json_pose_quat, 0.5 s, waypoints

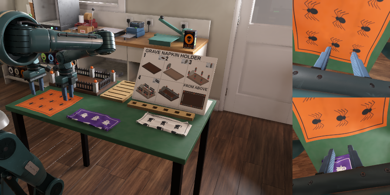R 378 -104 68, 0 0 -100, 100 0 0, 34. L 379 109 58, 1 0 -100, -100 -1 -1, 50. Base. Camera -549 -967 634, 82 38 -42, 43 -90 2
{"right": {"position": [0.378, -0.104, 0.068], "rotation": [0.002, -0.708, -0.706, 0.000], "gripper": 0.034}, "left": {"position": [0.379, 0.109, 0.058], "rotation": [0.002, -0.710, 0.704, -0.003], "gripper": 0.050}, "base": [0.000, 0.000, 0.000]}

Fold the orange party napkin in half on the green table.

{"base": [0.002, 0.012, 0.000]}
